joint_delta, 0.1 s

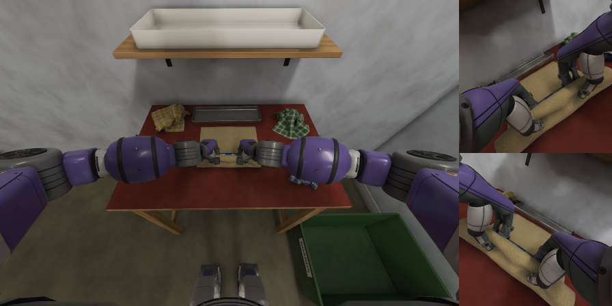R joints 66 39 -90 106 18 -54 82, 450 -50 34, 2 17 -98, 99 15 5, 11, tips 16 30 125, 21 58 126, 4 55 125, -13 51 122. L joints 67 40 -92 106 18 -53 83, 451 56 34, 2 -18 -98, -99 14 -5, 11, tips 16 -30 124, 21 -58 126, 4 -55 125, -12 -51 122. Torso joints 522. Base. Head 0 54. Camera 98 0 567, 58 0 -81, 0 -100 0

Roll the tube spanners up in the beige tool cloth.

R516494498482553508475489t500510498i500492497m500498499r500499499 L516495498484552506476489t500491498i499507498m500502499r500500500 B500500500 E500500
